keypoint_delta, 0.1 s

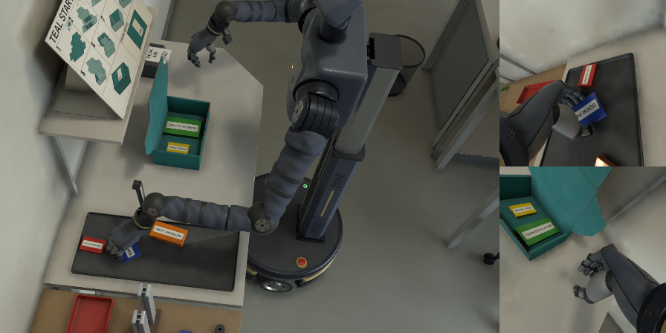R -29 1369 1340, 17 99 4, -95 17 -24, 30, tips 15 24 124, 21 69 125, 4 69 125, -13 70 122, -27 71 109. L -239 1508 672, 0 100 0, 88 0 48, 53, tips 15 -14 124, 21 -82 126, 4 -82 125, -13 -82 122, -27 -79 109. Base. Camera 1531, 8 83 55, 99 -10 0

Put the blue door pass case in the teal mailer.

R500500500t500500500i500500500m500500500l500500500 L499451501487500493513500507t501482498i500512499m500507499r500502500l500501500 B500500500
